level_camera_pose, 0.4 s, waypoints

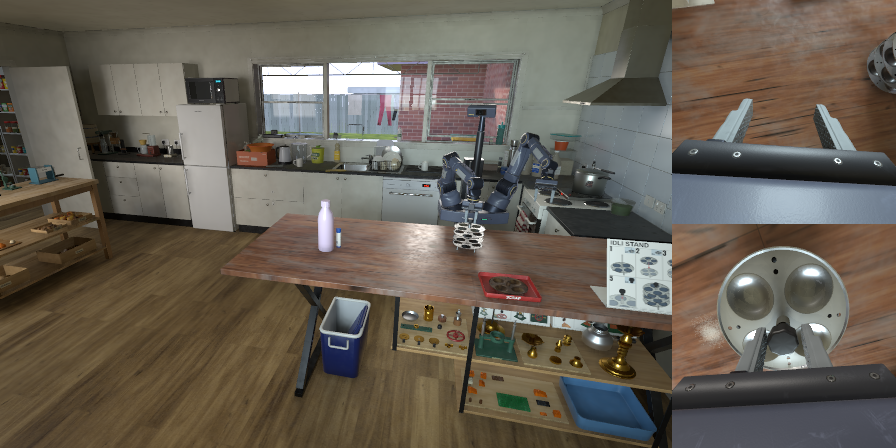R 785 720 2023, 0 100 0, 88 0 -47, 39. L 1196 600 2040, -29 80 -53, -88 0 48, 70. Base. Camera 894, 0 34 94, 100 0 0
R696680756500600500588500453039 L799650760471580447412500548070 B500500500

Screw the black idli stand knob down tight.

R696680756500600500591500541039
